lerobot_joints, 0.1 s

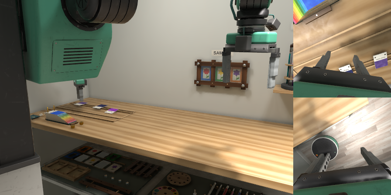R joints 0 125 -20 132 -73 53 -151, 362 -448 321, 0 0 -100, 0 -100 0, 110. L joints 60 87 -92 94 86 -57 -8, 417 626 93, 1 0 -100, 28 96 0, 68. Torso joints 821. Base. Camera -258 -757 424, 64 73 -22, 75 -66 -1
{"right_j1.pos": -0.2, "right_j2.pos": 125.3, "right_j3.pos": -20.3, "right_j4.pos": 131.8, "right_j5.pos": -72.5, "right_j6.pos": 53.1, "right_j7.pos": -150.6, "right_grip.pos": 100, "left_j1.pos": 59.6, "left_j2.pos": 87.5, "left_j3.pos": -92.2, "left_j4.pos": 94.3, "left_j5.pos": 85.5, "left_j6.pos": -57.0, "left_j7.pos": -8.3, "left_grip.pos": 62, "t1.pos": 821.4, "forward.pos": 0.0, "left.pos": 0.0, "turn_left.pos": 0.0}

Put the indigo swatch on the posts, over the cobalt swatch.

{"right_j1.pos": -0.3, "right_j2.pos": 125.3, "right_j3.pos": -20.2, "right_j4.pos": 131.7, "right_j5.pos": -72.5, "right_j6.pos": 53.2, "right_j7.pos": -150.6, "right_grip.pos": 100, "left_j1.pos": 61.9, "left_j2.pos": 79.8, "left_j3.pos": -91.6, "left_j4.pos": 84.7, "left_j5.pos": 87.2, "left_j6.pos": -60.0, "left_j7.pos": 6.3, "left_grip.pos": 62, "t1.pos": 821.3, "forward.pos": 0.0, "left.pos": -0.2, "turn_left.pos": 0.0}
